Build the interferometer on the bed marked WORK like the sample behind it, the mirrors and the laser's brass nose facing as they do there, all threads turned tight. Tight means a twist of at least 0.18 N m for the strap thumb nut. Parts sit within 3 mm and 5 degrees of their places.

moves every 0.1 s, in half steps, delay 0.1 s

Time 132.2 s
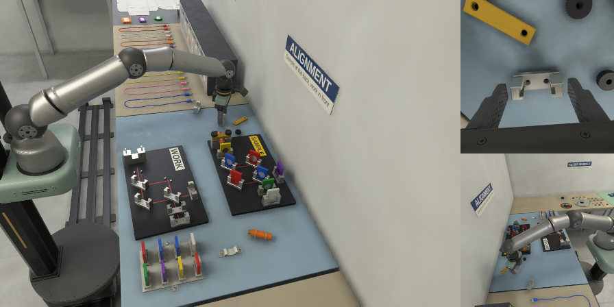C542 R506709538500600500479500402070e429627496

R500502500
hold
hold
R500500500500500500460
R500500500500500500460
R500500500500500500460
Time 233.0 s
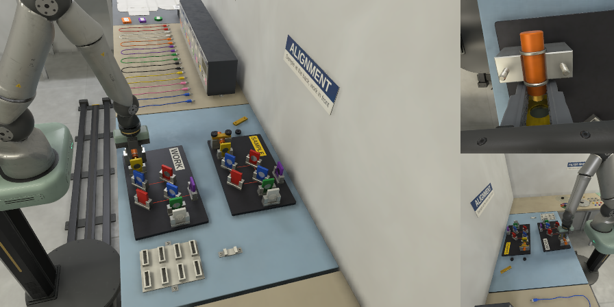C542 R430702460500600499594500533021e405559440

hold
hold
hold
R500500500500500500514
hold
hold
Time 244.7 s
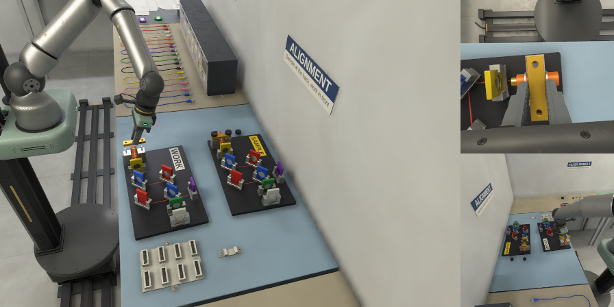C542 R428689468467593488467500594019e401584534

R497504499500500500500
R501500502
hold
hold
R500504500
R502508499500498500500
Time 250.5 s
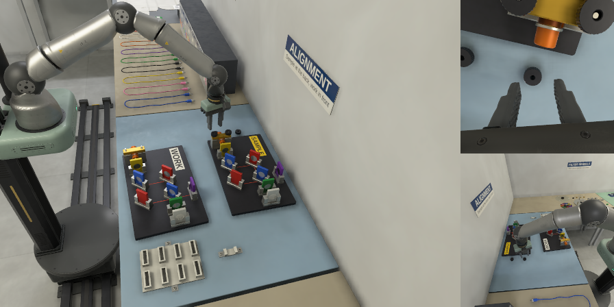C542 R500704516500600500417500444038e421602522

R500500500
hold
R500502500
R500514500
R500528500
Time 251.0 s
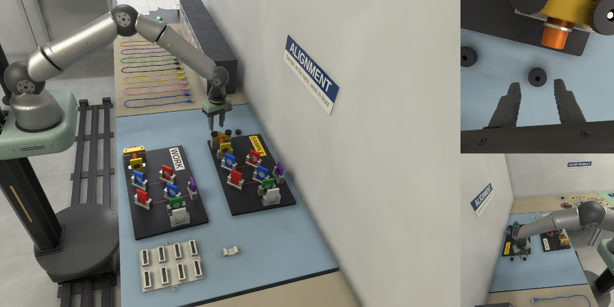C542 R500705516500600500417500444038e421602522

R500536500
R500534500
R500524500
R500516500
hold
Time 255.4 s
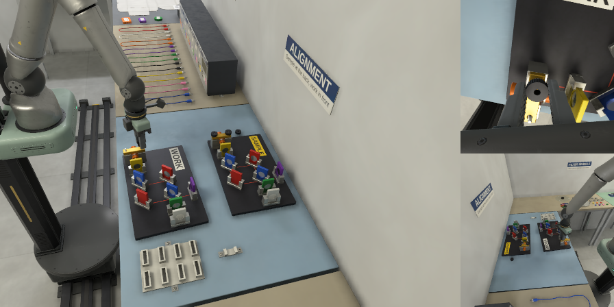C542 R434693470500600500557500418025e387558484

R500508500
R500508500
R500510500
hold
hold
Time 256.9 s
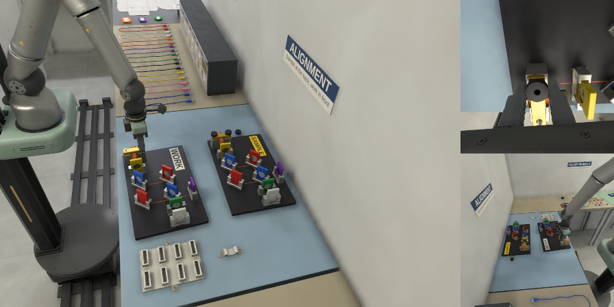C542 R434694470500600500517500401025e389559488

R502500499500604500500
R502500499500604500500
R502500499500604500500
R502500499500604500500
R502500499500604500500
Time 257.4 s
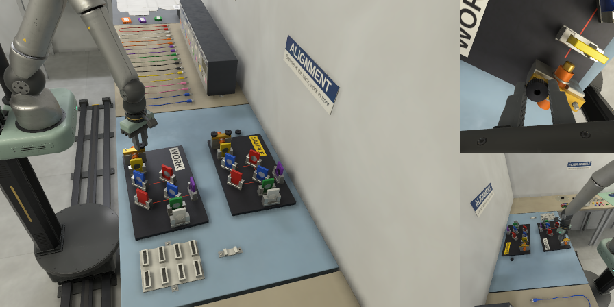C542 R434694470500600500426500433025e391561496

R502500499500606500500
R502500499500604500500
R502500499500604500500e512516544
R501500497500604500500
R501500497500604500500
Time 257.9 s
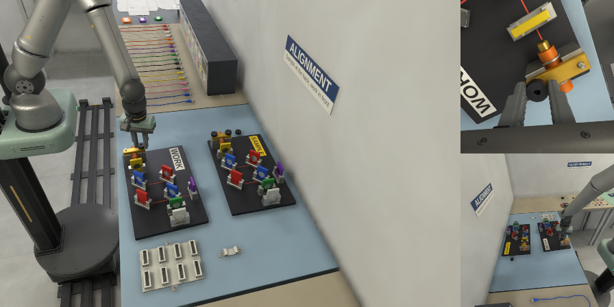C542 R434694470500600500404500527025e393564507

R501500497500604500500
R500500500500604500500
R500502500500604500500
R500500500500596500500
R500500500500560500500
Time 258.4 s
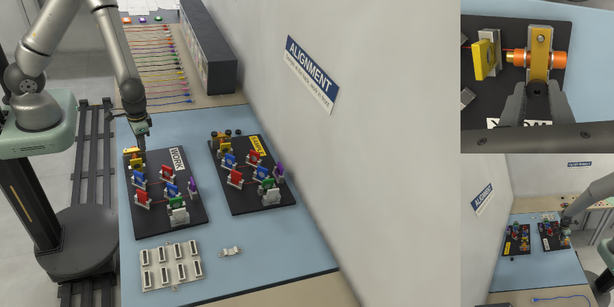C542 R434694470501600500471500596025e396570519

hold
hold
hold
R500500500500484500511
R500500500500464500500
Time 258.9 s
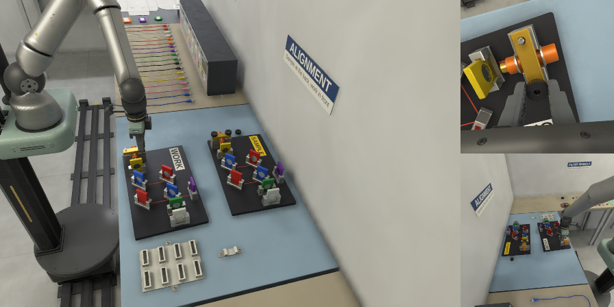C542 R434694470501600500486500599027e396570519

R500500500500436500500
R499500498500408500500
R500500500501398502500
R500500500501396502500
R500500500500396500500
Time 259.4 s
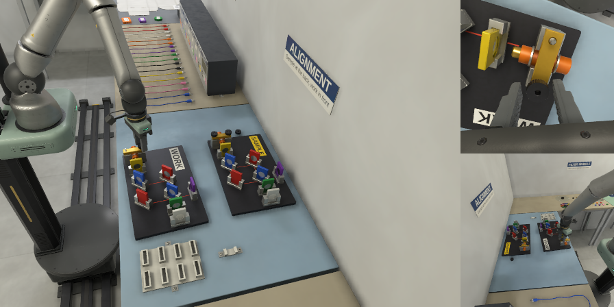C542 R434694470500600500421500562036e394565509

R499500498500396500500
R500500500500396500500e493490466
R501500502502396499500
R500500500500396500500
R499500498500396500500
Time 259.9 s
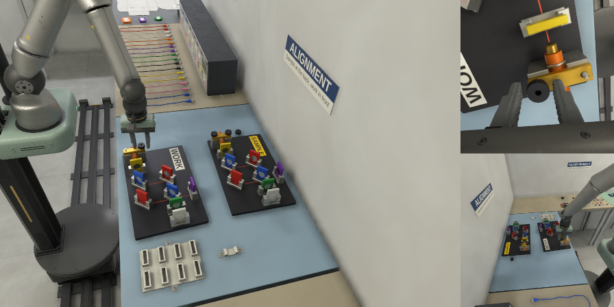C542 R434695470500600500410500457036e392561499

R500500500500396500500
R500500500500396500500
R498500501500396500500
R500500500500396500500
R500500500500396500500
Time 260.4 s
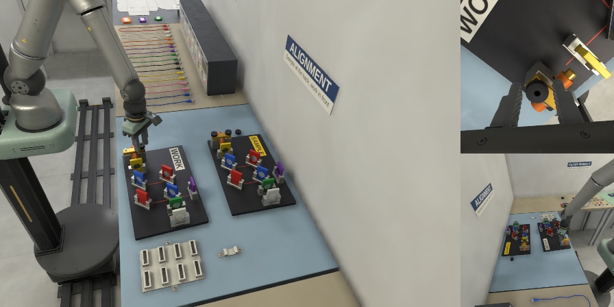C542 R434695470500600500489500401036e390559489

R500500500500396500500
R500500500501396502500
R500500500500396500500
R500500500500396500500
R500500500500396500500
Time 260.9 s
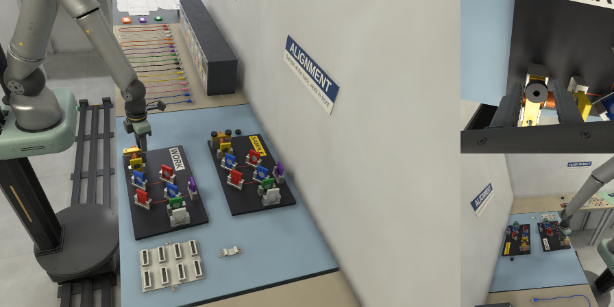C542 R434695470500600500572500430036e388559480

R502500499500396500500
R500500500500396500500e495500478
R498500501500396500500
R500500500500396500500
R499500498500398500500
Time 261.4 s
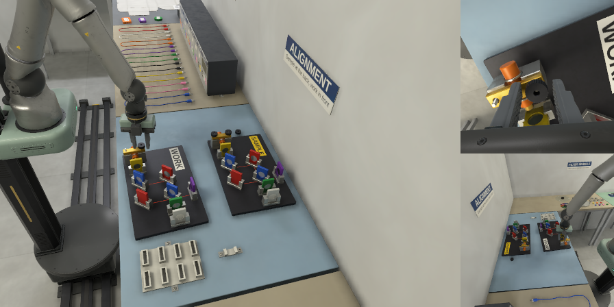C542 R434695470500600499594500534036e386559473

R500500500500398500500
R501500502500396500500
R500500500500402500500
R500500500500440500500
R500500500
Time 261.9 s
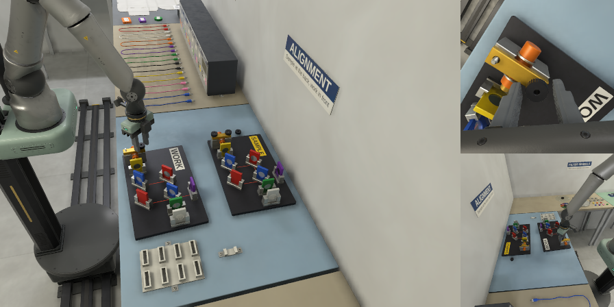C542 R434695470500600499538501593036e385560466

hold
hold
R500500500502520499464
R500500500500542500500
R500500500500570500500
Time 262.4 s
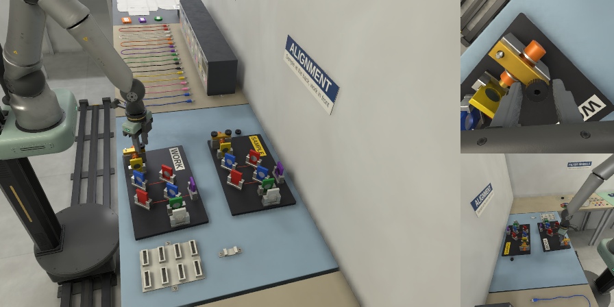C542 R434695470501600500545500589025e385560467

R500500500500594500500
R500500500500602500500
R500500500500604500500
R500500500500604500500
R500500500500604500500
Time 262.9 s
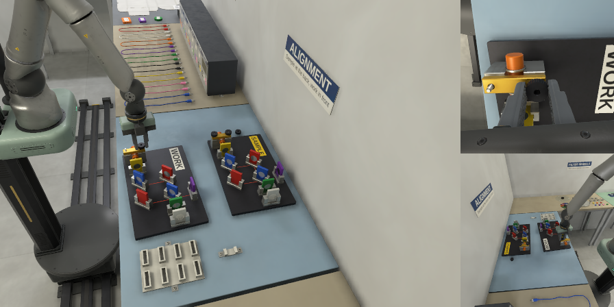C542 R434695470500600500600500510024e387559475

R500500500500604500500
R501500502500604500500e507500535
R501500502500604500500
R503500501500602500500
R502500499500602500500
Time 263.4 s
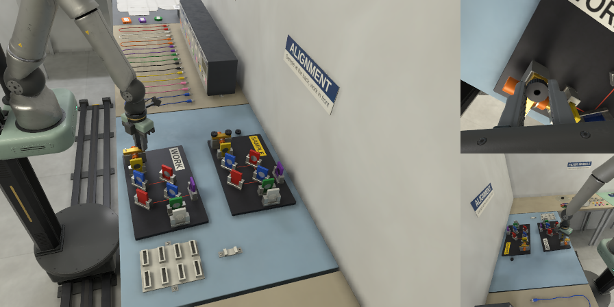C542 R434695470500600500569500428024e389559483

R502500499500604500500
R502500499500604500500
R502500499500604500500
R502500499500604500500
R502500499500602500500
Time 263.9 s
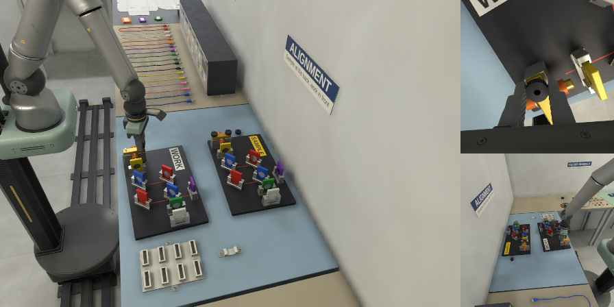C542 R434695470499600500476500403024e390560491

R502500499500604500500
R502500499500604500500
R502500499500604500500e509510539
R502500499500604500500
R501500497500602500500
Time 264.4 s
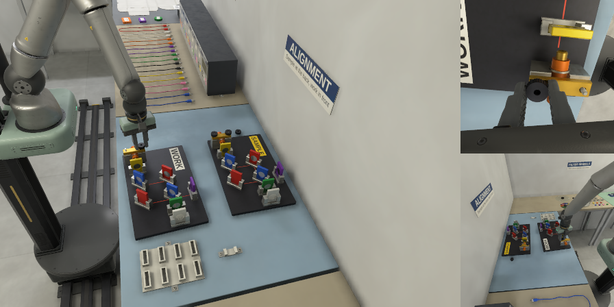C542 R434695470500600501402500478024e392562501

R501500497500604500500
R501500497498604501500
R501500497498604501500
R501500497500604500500
R499500498500602500500
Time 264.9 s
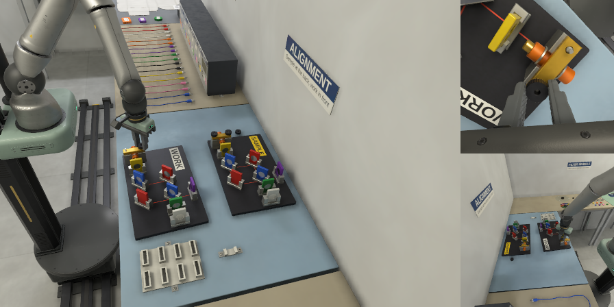C542 R434695470500600501423500563024e395566511

R499500498498604501500
R499500498498596501500
R499500498500558500500
R500500500500520500500e503510516
hold
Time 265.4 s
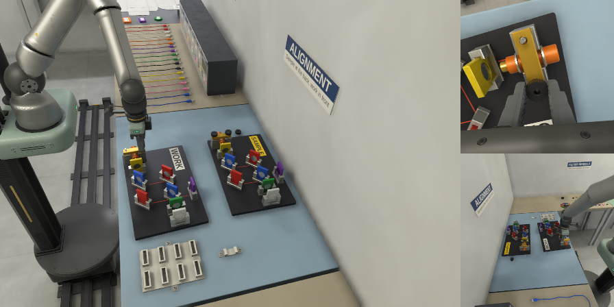C542 R434695470501600500488500599024e396571520

hold
R500500500500484500512
R500500500500464500500
R500500500500434500500
R500500500500408500500
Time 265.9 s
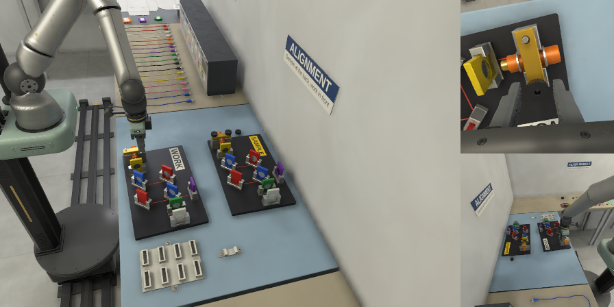C542 R434695470500600500461500592036e396569517

R499500498500398500500
R500500500500396500500
R500500500500396500500
R500500500500396500500
R500500500500396500500
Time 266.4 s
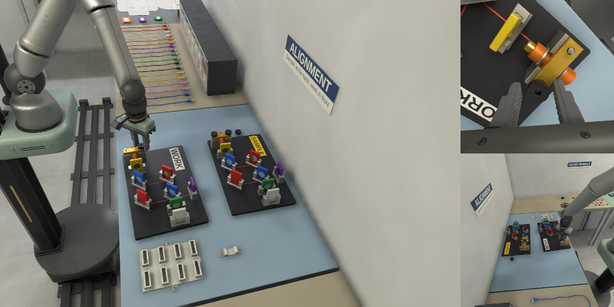C542 R434695470500600500401500516036e393564505

R500500500500396500500
R500500500500396500500
R498500501500396500500
R498500501500396500500
R500500500500396500500
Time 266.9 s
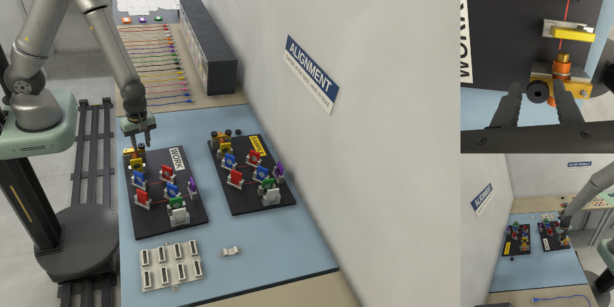C542 R434695470500600500434500425036e391561494

R502500499500396500500
R500500500500396500500
R500498500500396500500
R500498500500398500500
R500500500500398500500
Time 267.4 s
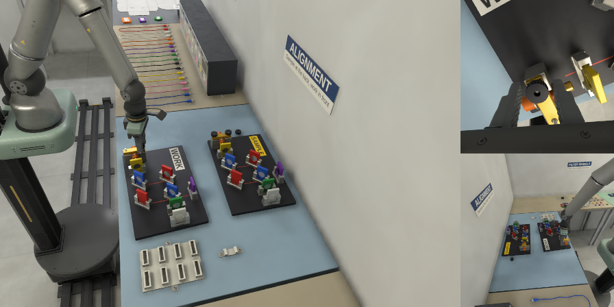C542 R434695470500600500519500402036e389559486

R500502500500396500500
R500500500500396500500e497500478
R500500500500396500500
R500500500500396500500
R499500498500396500500
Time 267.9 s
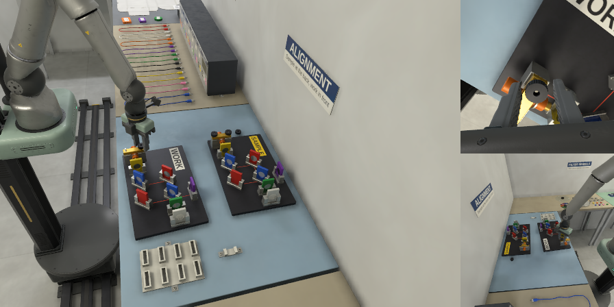C542 R434695470500600500596500473036e388559478

R500500500500396500500
R500500500500396500500
R500500500500396500500
R500500500500398500500
R500500500500398500500
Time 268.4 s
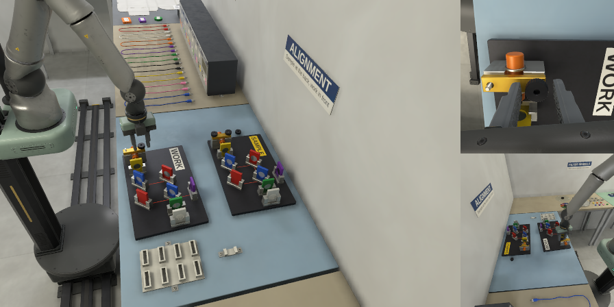C542 R434695470500600500574500567036e386560469

R500500500500404500500
R500500500500440500500
hold
R500500500500498500500
hold
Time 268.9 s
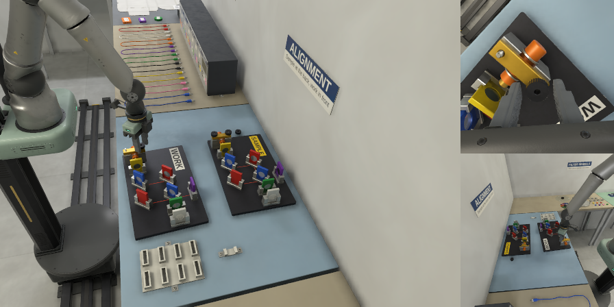C542 R434695470500600500536500593036e385560465

R500500500500504500464
R500500500500520500500
R500500500500542500500
R500500500500570500500
R500500500500592500500
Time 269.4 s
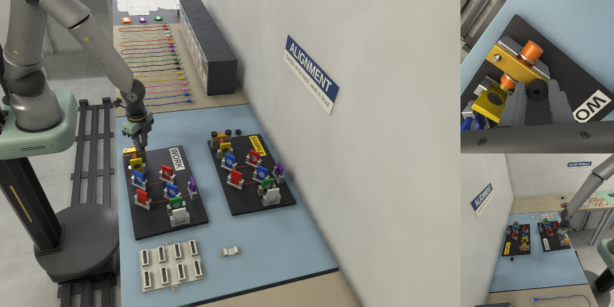C542 R434695470500600500563500577024e386560468

R500500500500602500500
R500500500500604500500
R500500500500604500500
R501500502500602500500e507498535
R501500502500602500500
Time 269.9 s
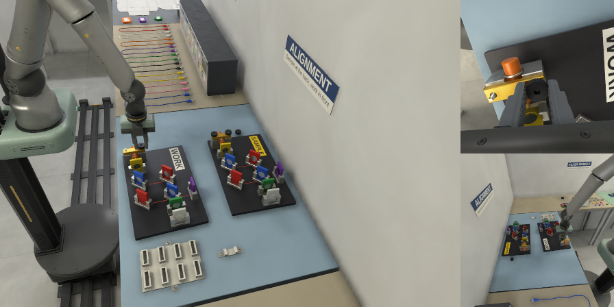C542 R434695470500600500600500499024e387559477

R501500502500604500500
R503500501500604500500
R503500501500602500500
R503502501500602500500
R503502501500604500500
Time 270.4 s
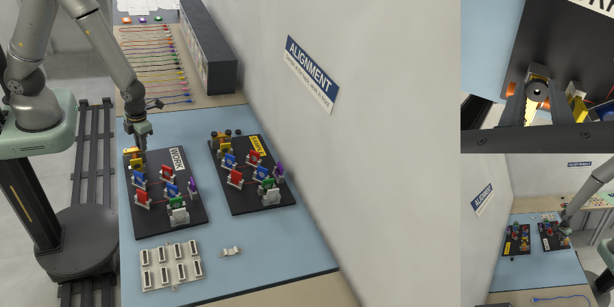C542 R434695470499600500544500410024e389559484

R503502501500604500500
R502502499500602500500
R502502499500602500500
R502502499500604500500
R502502499500604500500
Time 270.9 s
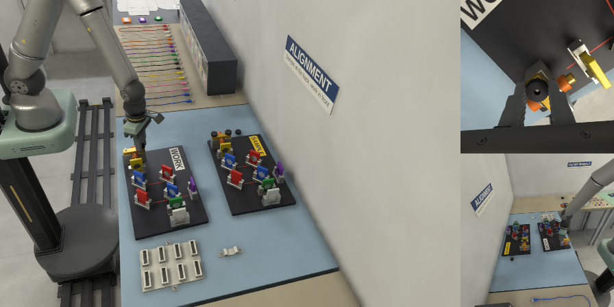C542 R434695470500600500448500415024e391560493

R502502499500604500500e509510541
R502502499500604500500
R501502497500602500500
R501502497500602500500
R501502497498604501500
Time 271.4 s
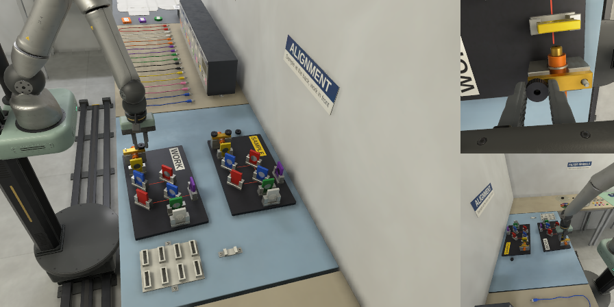C542 R434695470500600501401500488024e393563503

R501502497498604501500
R501502497500604500500
R501502497500604500500
R499502498500602500500
R499502498501602502500
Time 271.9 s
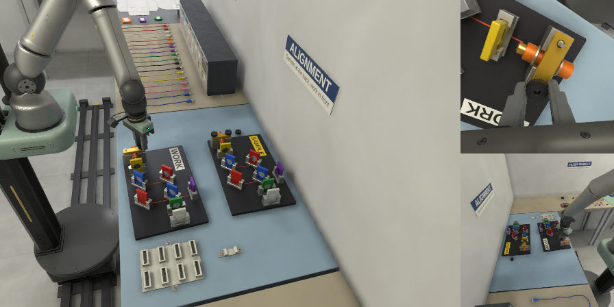C542 R434695470501600500437500577024e395568514

R499502498501596502500
R499502498498560501500
hold
R499502498500502500500
hold
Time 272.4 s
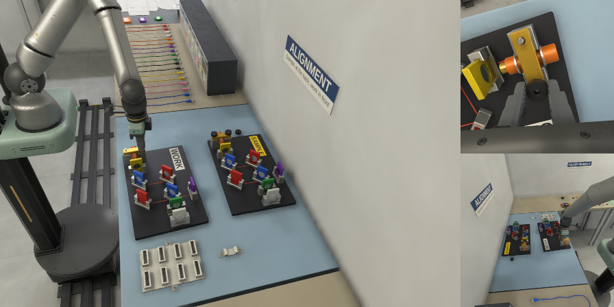C542 R434695470501600500488500599024e397571520

hold
R500502500500484500512
R500502500500464500500
R500500500500434500500
R500500500500408500500
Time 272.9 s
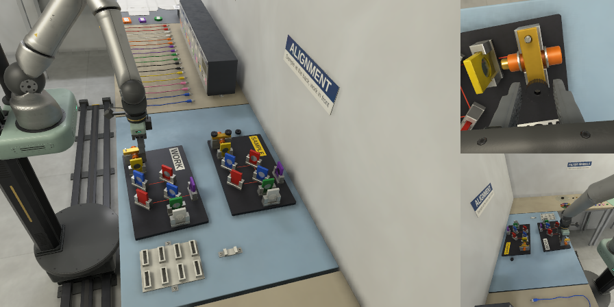C542 R434695470501600500460500592036e396569516

R497500499500398500500e493482465
R500500500500396500500
R501500502500396500500
R500500500500396500500
R500500500500396500500
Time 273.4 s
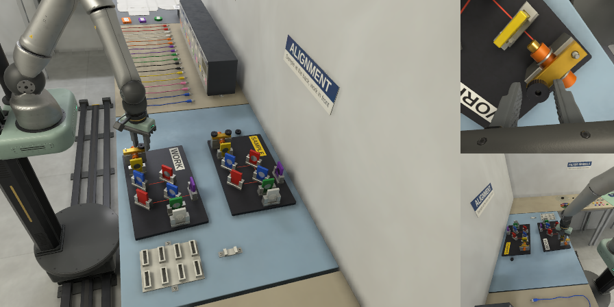C542 R434695470500600500400500506036e394564505

R500500500500398500500
R499500498500398500500
R498500501500396500500
R500500500500396500500
R500500500500396500500
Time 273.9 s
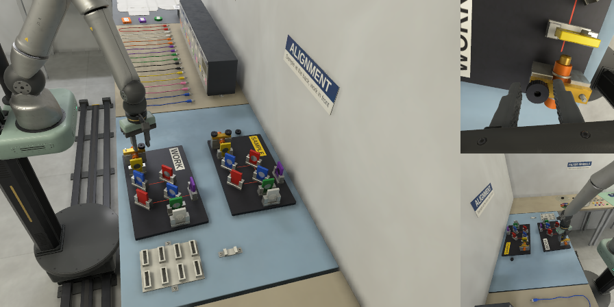C542 R434695470500600500442500419036e392561495

R500498500500396500500
R500500500500396500500
R500500500500398500500
R500500500500398500500
R500500500500396500500
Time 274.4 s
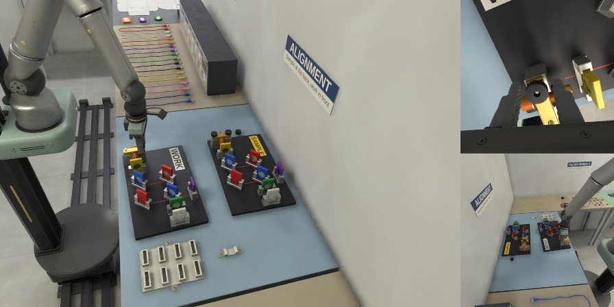C542 R434695470500600500537500407036e389559486

R500500500500396500500
R500500500500398500500
R500500500500398500500
R500500500500396500500
R500500500500396500500e495500478
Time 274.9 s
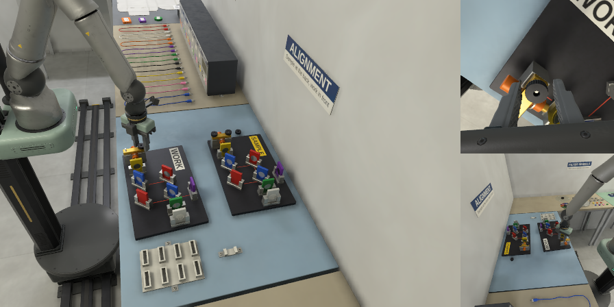C542 R434695470500600500598500482036e388559477

R500500500500398500500
R500500500500396500500
R499500498500396500500
R500500500500398500500
R500500500500396500500
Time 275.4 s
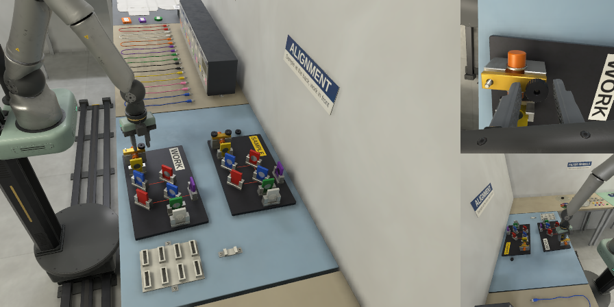C542 R434695470500600500575500566036e386560470

R500500500500404500500
R500500500500442500500
R500500500500480500500
hold
hold
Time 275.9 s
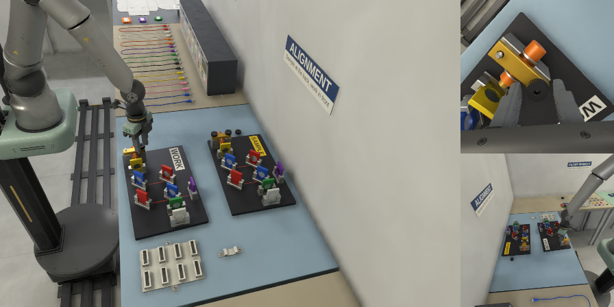C542 R434695470500600500537500593036e385560466

R500500500500520500464
R500500500500544500500
R500500500500572500500
R500500500500592500500
R500500500500602500500
